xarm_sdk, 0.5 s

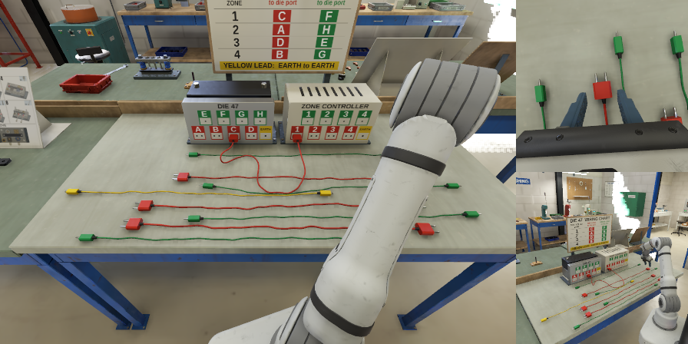R 386 -546 60, -15 -39 -91, -94 34 0, 46. Base. Camera 3 125 550, 70 -22 -68, -30 -95 0
arm.set_servo_cartesian([386.0, -545.9, 60.4, 179.9, -24.8, -110.0])
arm.set_gripper_position(354)
base.move(0.0, 0.0, 0.0)

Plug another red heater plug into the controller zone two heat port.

arm.set_servo_cartesian([384.3, -551.2, 25.7, 179.9, -25.3, -107.3])
base.move(0.1, 0.0, 0.0)
